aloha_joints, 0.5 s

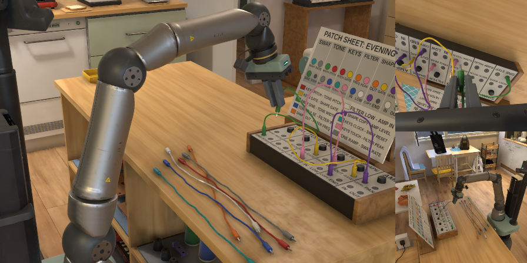R joints -11 11 -5 74 -7 79 -14, 565 34 223, 30 -10 -95, -32 92 -20, 11. Torso joints 269. Base. Camera -234 -982 677, 45 80 -39, 87 -49 0
[-0.199, 0.187, -0.093, 1.296, -0.120, 1.372, -0.245, 0.10, 0.269, 0.000, 0.000, 0.000]

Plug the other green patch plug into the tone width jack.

[-0.334, 0.062, -0.064, 1.698, -0.278, 0.716, 0.372, 0.00, 0.269, 0.000, 0.000, 0.000]
